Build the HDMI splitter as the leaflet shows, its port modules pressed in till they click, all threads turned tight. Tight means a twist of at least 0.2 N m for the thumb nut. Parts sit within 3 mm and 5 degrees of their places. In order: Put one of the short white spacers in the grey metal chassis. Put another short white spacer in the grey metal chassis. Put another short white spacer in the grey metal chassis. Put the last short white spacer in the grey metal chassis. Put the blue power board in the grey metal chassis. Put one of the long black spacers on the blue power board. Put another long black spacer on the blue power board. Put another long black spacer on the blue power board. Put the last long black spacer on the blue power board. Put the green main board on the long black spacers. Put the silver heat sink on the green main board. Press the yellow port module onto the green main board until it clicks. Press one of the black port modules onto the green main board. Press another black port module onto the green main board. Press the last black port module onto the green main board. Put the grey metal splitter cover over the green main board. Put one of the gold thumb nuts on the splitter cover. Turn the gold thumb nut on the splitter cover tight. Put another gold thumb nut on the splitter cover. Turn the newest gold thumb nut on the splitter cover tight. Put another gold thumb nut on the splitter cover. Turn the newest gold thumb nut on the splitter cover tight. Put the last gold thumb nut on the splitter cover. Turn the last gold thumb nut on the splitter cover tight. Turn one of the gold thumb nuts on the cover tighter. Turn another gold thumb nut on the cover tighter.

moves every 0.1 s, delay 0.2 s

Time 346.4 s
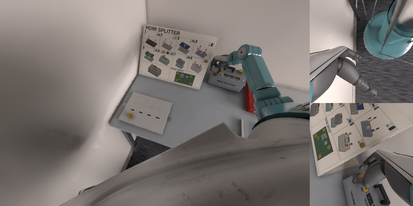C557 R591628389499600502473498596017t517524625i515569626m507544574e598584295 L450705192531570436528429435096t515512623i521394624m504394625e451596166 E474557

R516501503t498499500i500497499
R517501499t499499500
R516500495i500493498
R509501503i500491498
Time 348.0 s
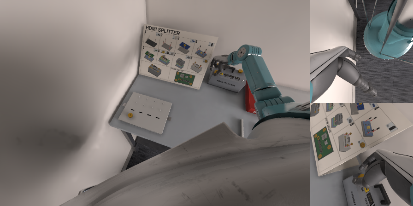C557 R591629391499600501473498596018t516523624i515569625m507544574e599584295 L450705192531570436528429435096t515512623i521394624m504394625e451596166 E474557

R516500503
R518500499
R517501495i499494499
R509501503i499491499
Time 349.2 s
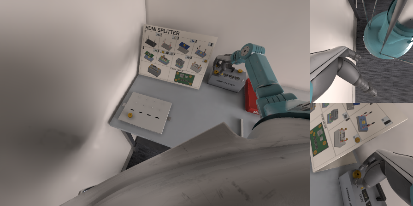C557 R594629393499600501473498596019t512522624i515568625m507544574e598582298 L450705193531570436528429435096t515512623i521394624m504394625e451596166 E474557

R501500480t503507499
R509501478t501505499
R513500491t499501500
R514500502
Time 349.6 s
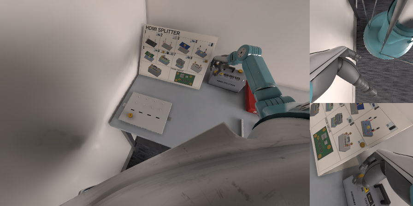C557 R591629389499600501473498596017t516524625i515569625m507544574e599584294 L450705192531570436528429435096t515512623i521394624m504394625e451596166 E474557

R516500503t498499500
R517500499t499499500i499496500
R516501495i499494500
R508501503i500491499
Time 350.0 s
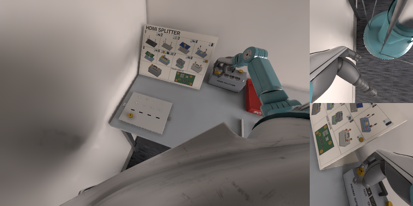C557 R596629388498600502473498596019t515525624i516574626m507544574e601583293 L451705192531570436528429435096t515512623i521394624m504394625e451596166 E474557

R498500519i500491499
R491499522i501493499
R488499510i500499500
R487500499i500502500
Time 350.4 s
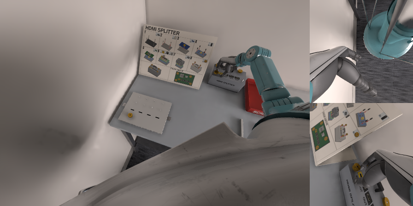C557 R599629391498600501473498596016t515524624i515568625m507544574e600581297 L450705193531570436528429435096t515512623i521394624m504394625e451596166 E474557

R485500497i500503500
R484500501t503502500
R485501504t504503500
R492500496t505506499
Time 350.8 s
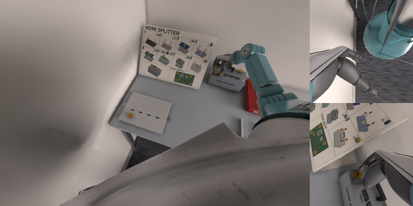C557 R594628393499600501473498596019t512522624i515568625m507544574e598582298 L450705193531570436528429435096t515512623i521394624m504394625e451596166 E474557

R501500481t503508499
R509501478
R512501490t499500500
R514500501
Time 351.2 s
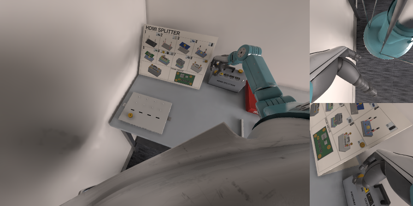C557 R591629391499600502473498596018t516523624i515569625m507544574e599584295 L450705192531570436528429435096t515512623i521394624m504394625e451596166 E474557

R516500503
R518501499
R516501495i499493499
R509501500i500491499
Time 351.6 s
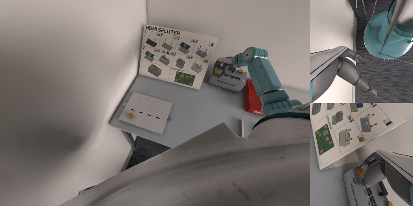C557 R596629387498600502473498596019t516525624i515574626m507544574e602583293 L451705192531570436528429435096t515512623i521394624m504394625e451596166 E474557

R499500511i501490499
R495500515i501492499
Ri501497499
Rt499500500i500502500
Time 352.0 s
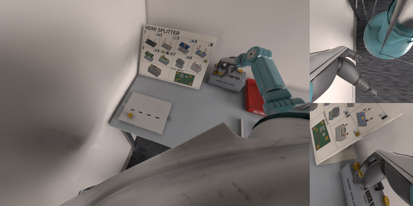C557 R600629388498600502473498596017t516525624i514570625m507544574e601582295 L450705193531570436528429435096t515512623i521394624m504394625e451596166 E474557

Ri500504501
hold
R499499504
R499498509
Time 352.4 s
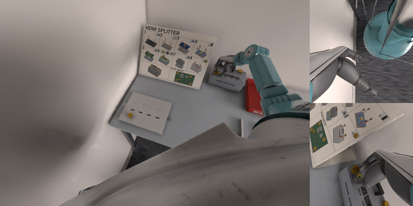C557 R599629391499600501473498596016t515525624i515567625m507544574e600581297 L450705193531570436528429435096t515512623i521394624m504394625e451596166 E474557

R496497508
R491498501
R487500496
R485500497t501500500
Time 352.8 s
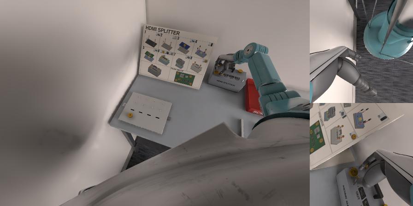C557 R598628393499600502473498596017t515525624i515569626m507544574e599580299 L450705193531570436528429435096t515512623i521394624m504394625e451596166 E474557

R485500501
R485500505t504503500
R491500497t505506500
R501501481
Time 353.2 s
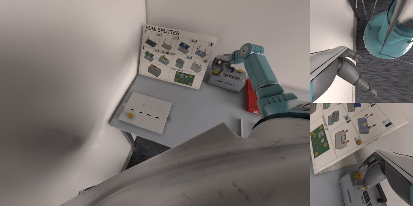C557 R593628392499600501473498596021t512520624i515569626m507544574e598582298 L450705193531570436528429435096t515512623i521394624m504394625e451596166 E474557

R510502478t502506500
R513501490t499501500
R513500501t499499500
R516500503t498498500
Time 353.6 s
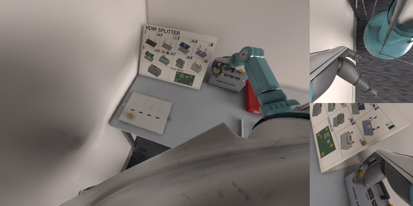C557 R592629387499600502473498596016t517526625i515569626m507544574e601584293 L450705193531570436528429435096t515512623i521394624m504394625e451596166 E474557

R518500500i499495499
R516500496
R508500504i500491498
R498499519i501491498
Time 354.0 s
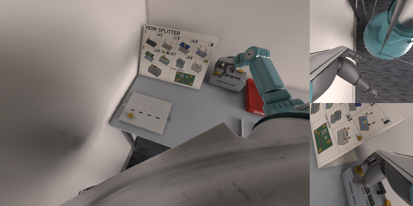C557 R598628388498600502473498596020t515525625i515575626m507544574e602582293 L450705192531570436528429435096t515512623i521394624m504394625e451596166 E474557

R491498522i501493499
R488499510i500500501
R487500499i500503501
R485500497
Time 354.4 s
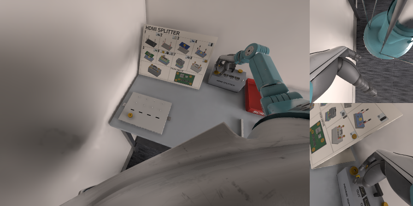C557 R599628392498600501473498596016t515524625i515567624m507544574e600580299 L450705193531570436528429435096t515512623i521394624m504394625e451596166 E474557

R484500501t503502500
R485500504
R492500496t505506499
R502501481t503508499e506508480
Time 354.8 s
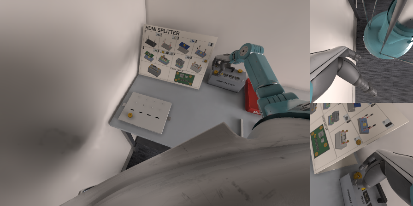C557 R593628393499600501473499596021t512520625i515569625m507544574e599582298 L450705193531570436528429435096t515512623i521394624m504394625e451596166 E474557

R510501479
R512501490t499501500
R513500501t499499500
R516500503
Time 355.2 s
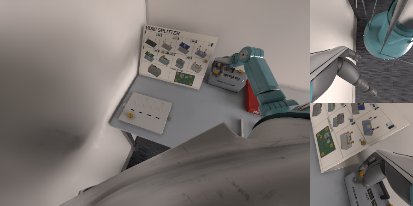C557 R592629387499600502473498596015t517526624i515569625m507544574e600584293 L450705193531570436528429435096t515512623i521394624m504394625e451596167 E474557

R518501499t499498500i499496499
R516501495t499499500i499493499
R508500503
R498499520i501491499
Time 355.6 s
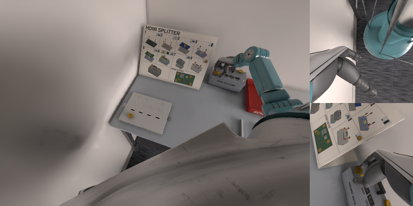C557 R597629388498600502473498596019t516525624i515575626m507544574e602583293 L450705192531570436528429435096t515512623i521394624m504394625e451596166 E474557

R491498522i501493499
R488499510i501499500
R487500499i500502500
R485500497i500503500
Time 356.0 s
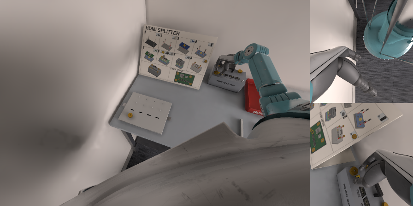C557 R598628393498600501473498596015t515524624i515566625m507544574e600580299 L450705193531570436528429435096t515512623i521394624m504394625e451596166 E474557

R484500501
R485500504t504503500
R492500496t505506500
R501501481t504508499
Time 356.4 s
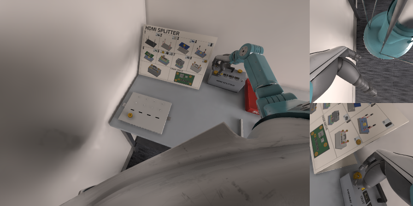C557 R593629393499600501473499596021t512520625i515568625m507544574e598582298 L450706193531570436528429435096t515512623i521394624m504394625e451596167 E474557

R509501479t502506499
R513500490t499501500
R514500501t498499500
R516501503t498498500i499498500
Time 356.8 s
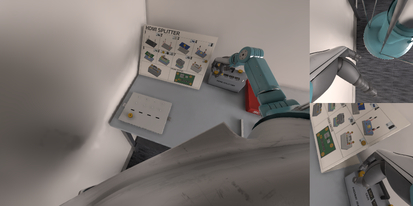C557 R592629387499600502473498596015t517526624i515569625m507544574e600584293 L450705193531570436528429435096t515512623i521394624m504394625e451596167 E474557

R517501499i499496500
R516500495i500494500
R508500503i500491499
R498499520i501490499
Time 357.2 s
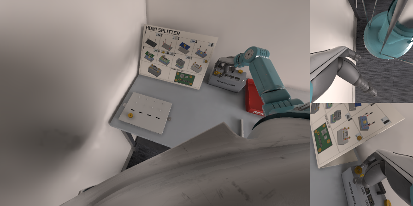C557 R598629388498600502473498596020t515525624i515575626m507544574e602582293 L450705192531570436528429435096t515512623i521394624m504394625e451596166 E474557

R491499522
R488499510i501500500
R486500498i500503500
R485500497
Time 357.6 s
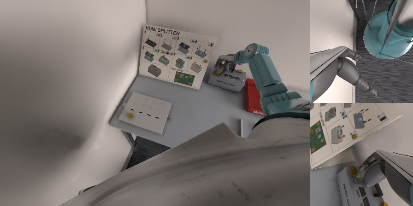C557 R598628393498600501473498596015t515524624i515566625m507544574e600580299 L450705193531570436528429435096t515512623i521394624m504394625e451596166 E474557

R485500501t503502500
R486500505
R492500496t504506500
R501501481
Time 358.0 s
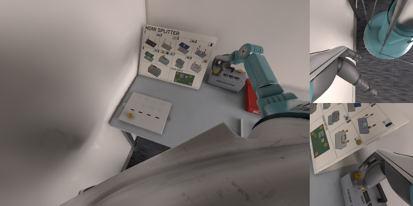C557 R593629393499600501473498596020t512521624i515569625m507544574e598582298 L450706193531570436528429435096t515512623i521394624m504394625e451596167 E474557

R509501479t502506499
R512500490t500501500
R513500501t499499500
R517501503
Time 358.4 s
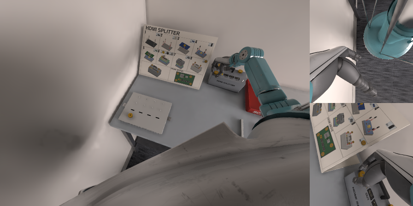C557 R592629387499600502473498596016t516525624i515569625m507544574e601584293 L450706193531570436528429435096t515512623i521394624m504394625e451596167 E474557

R518501499
R516500495i499494499
R509500500i500491499
R500500511i501490499
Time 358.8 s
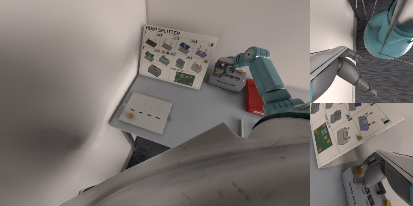C557 R597629388498600502473498596019t516525624i515575626m507544574e603582293 L450705192531570436528429435096t515512623i521394624m504394625e451596166 E474557

R495500515i501493499
Ri501498500
Ri500502500
Ri500503501
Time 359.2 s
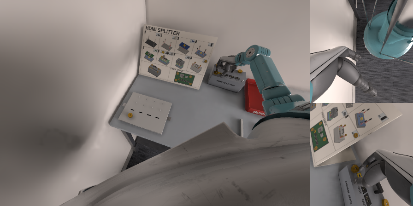C557 R599629391498600501473498596015t515525624i515566625m507544574e601581296 L450706193531570436528429435096t515512623i521394624m504394625e451596166 E474557

hold
R499500504i500502500
R498498509
R495498507
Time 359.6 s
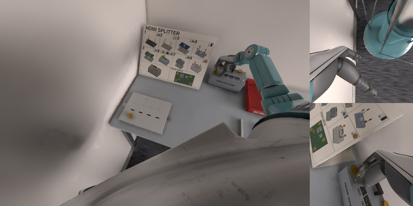C557 R599629391499600502473498596016t515525624i515568626m507544574e601580297 L450706193531570436528429435096t515512623i521394624m504394625e451596167 E474557

R491499501
R487500497
R485500497
R484500501
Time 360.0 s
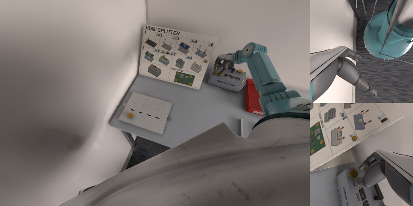C557 R597628393499600501473498596017t514524624i516569625m507544574e600580299 L450705193531570436528429435096t515512623i521394624m504394625e451596166 E474557

R485500505t505504500
R491500500
R499501490t505509499
R509502487t502507499
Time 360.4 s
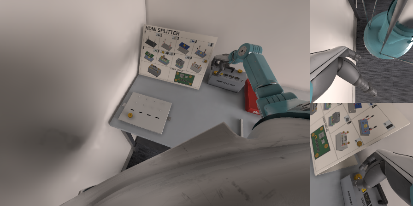C557 R592628393499600501473499596023t511518625i516569625m507544574e598582299 L450706193531570436528429435096t515512623i521394624m504394625e451596167 E474557

R514501494t500502499
R512500501t498499500
R506500502
R502500501t498498500
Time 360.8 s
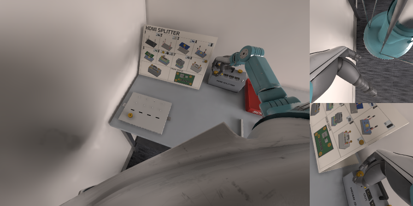C557 R593629390499600502473498596014t517527624i516569625m507544574e600582295 L450706193531570436528429435096t515512623i521394624m504394625e451596167 E474557

hold
hold
R500500500500490499500
R500501501499474498500
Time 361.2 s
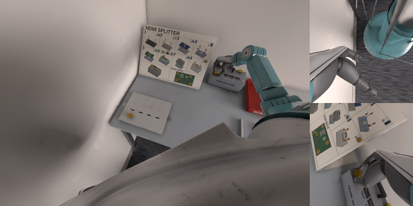C557 R595629390499600501473498596017t515525624i516569625m507544574e601582296 L450706193531570436528429435096t515512623i521394624m504394625e451596167 E474557

R500501501499474499500
R500500501500486500500
hold
hold
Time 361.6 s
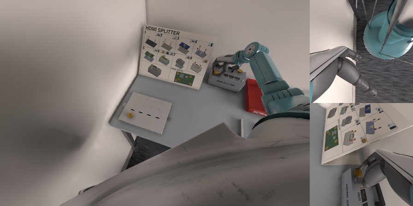C557 R595629390500600501449499586017t515524624i516569625m507544574e601578300 L450705193531570436528429435096t515512623i521394624m504394625e451596166 E474557

hold
Rt500504500i499496500
hold
Ri500496500
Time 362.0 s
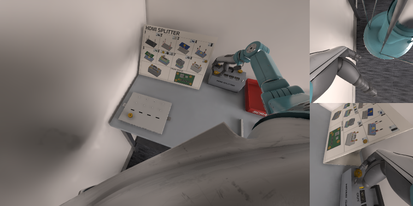C557 R595629390500600501446499584017t515524624i516569625m507544574e601577301 L450705193531570436528429435096t515512623i521394624m504394625e451596166 E474557

Rt500503500i500495500
Rt500503500i501500500
Rt500503500
Rt500505499i501493498
Rt501514496i502482495m500500497
Rt502522492i504474491
Rt502523491i504474490m500500497
